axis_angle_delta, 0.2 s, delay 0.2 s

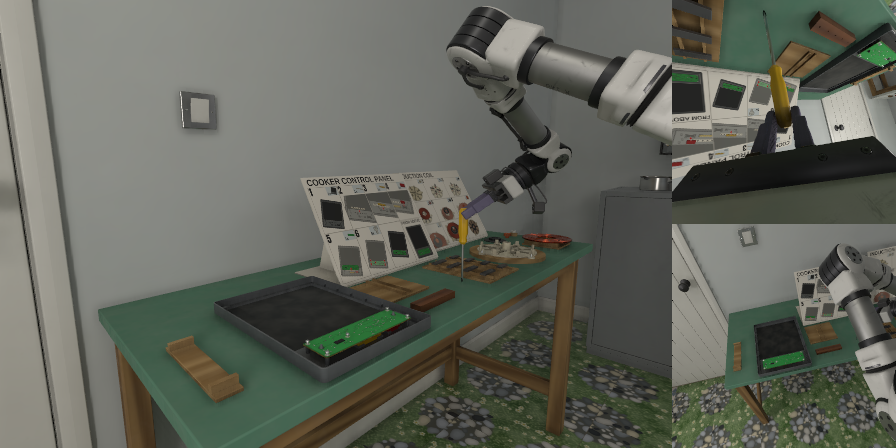R 564 -340 179, 78 20 -59, -24 97 0, 21. Base. Camera 529 595 299, 36 -92 -16, -93 -37 -2

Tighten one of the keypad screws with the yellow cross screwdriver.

position: 0.0 0.0 -0.2; rotation: 0.23 -0.28 -0.93 0.3; gripper: 2.0
base: 0.0 0.0 0.0
